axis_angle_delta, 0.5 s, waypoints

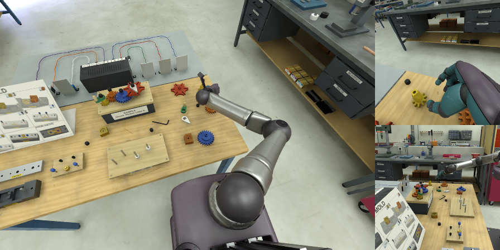R 713 -103 90, 69 16 -71, 22 -97 0, 22, tips 15 21 125, 15 73 125, 6 43 74, -10 40 66, -22 39 59. Base. Camera 11 141 837, 53 -9 -85, -17 -99 0

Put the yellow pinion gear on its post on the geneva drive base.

position: 1.1 1.2 -1.5; rotation: -0.06 0.01 -1.00 7.8; gripper: 2.2; thumb: 0.0 0.0 0.0; index: 0.0 0.0 0.0; middle: 0.0 0.0 0.0; ring: 0.0 0.0 0.0; little: 0.0 0.0 -0.1
base: 0.0 0.0 0.0
